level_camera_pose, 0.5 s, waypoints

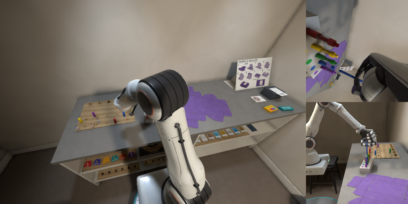R 90 508 560, 97 21 -11, 12 -4 99, 0, tips 24 55 154, 26 77 156, 9 63 92, -14 60 82, -30 58 74. Base. Camera 1519, 0 69 72, 100 0 0
R523627390597521489512496599000t500500500i500500500m500500500r500500500l500500500 B500500500

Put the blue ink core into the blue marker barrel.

R524630389597521489512496599000t501503499i500497498r501499501l501500500
